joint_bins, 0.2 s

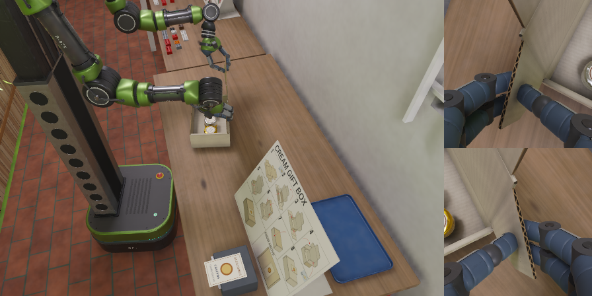R joints 6 8 86 32 -107 8, 564 -160 204, 48 36 -80, 86 -39 34, 0, tips 0 -8 145, 12 8 146, -12 9 147. L joints 5 10 84 32 -107 9, 569 148 206, 47 -37 -80, -86 -37 -33, 0, tips 0 7 145, 12 -9 146, -12 -10 147. Torso joints 826. Base. Camera 549 -1087 1052, -1 67 -74, 100 -4 -4

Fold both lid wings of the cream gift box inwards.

125 122 136 134 136 157 0 128 128 128 128 129 129 128 127 127 125 122 136 134 136 156 0 128 128 128 128 128 128 128 128 128 128 128 128 128
